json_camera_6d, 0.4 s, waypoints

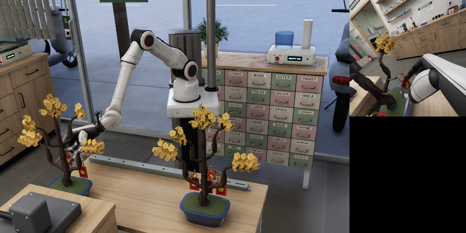R -509 190 1711, -27 84 -47, -93 -11 35, 20, tips 22 39 176, 22 96 178, 9 65 89, -15 61 80, -31 59 72. Base. Camera 1033, -6 -90 -43
{"arm": {"position": [-0.509, 0.190, 1.711], "rotation": [-0.243, -0.529, -0.813, -0.931, -0.108, 0.349], "gripper": 0.020, "thumb": [0.022, 0.039, 0.176], "index": [0.022, 0.096, 0.178], "middle": [0.009, 0.065, 0.089], "ring": [-0.015, 0.061, 0.080], "little": [-0.031, 0.059, 0.072]}, "base": [0.000, 0.000, 0.000]}

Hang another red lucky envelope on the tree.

{"arm": {"position": [-0.521, 0.210, 1.687], "rotation": [-0.241, -0.519, -0.820, -0.931, -0.114, 0.346], "gripper": 0.005, "thumb": [0.023, 0.053, 0.173], "index": [0.024, 0.082, 0.174], "middle": [0.009, 0.065, 0.088], "ring": [-0.015, 0.061, 0.080], "little": [-0.030, 0.059, 0.073]}, "base": [0.000, 0.000, 0.000]}
